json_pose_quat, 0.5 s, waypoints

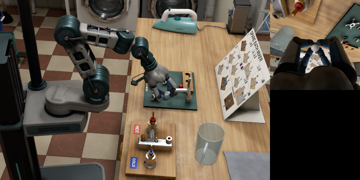R 522 -87 174, 48 -9 -87, 54 81 22, 22, tips 0 -20 157, 21 0 157, 0 21 157, -20 0 157. Base. Camera 187 -1316 1221, 12 77 -63, 99 -13 3
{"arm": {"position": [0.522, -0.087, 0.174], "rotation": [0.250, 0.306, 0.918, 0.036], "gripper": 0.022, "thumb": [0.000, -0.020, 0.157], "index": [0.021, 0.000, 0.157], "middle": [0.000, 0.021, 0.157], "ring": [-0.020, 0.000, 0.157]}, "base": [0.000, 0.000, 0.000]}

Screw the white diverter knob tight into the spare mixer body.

{"arm": {"position": [0.460, -0.226, 0.156], "rotation": [0.058, 0.274, 0.960, -0.012], "gripper": 0.007, "thumb": [0.000, -0.008, 0.151], "index": [0.003, 0.000, 0.148], "middle": [0.000, 0.003, 0.148], "ring": [-0.004, 0.000, 0.149]}}
